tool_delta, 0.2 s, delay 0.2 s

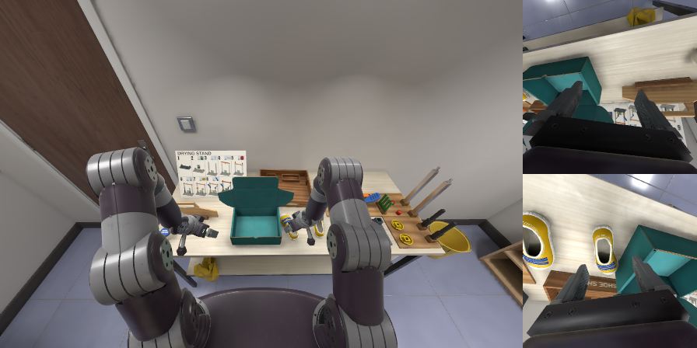R 160 786 426, -15 94 32, -89 1 -45, 78. L -243 707 363, 14 93 34, -93 1 37, 94. Base. Camera 897, 0 71 71, 100 0 0

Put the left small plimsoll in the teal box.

R510488563502501508500 L500500500 B500500500
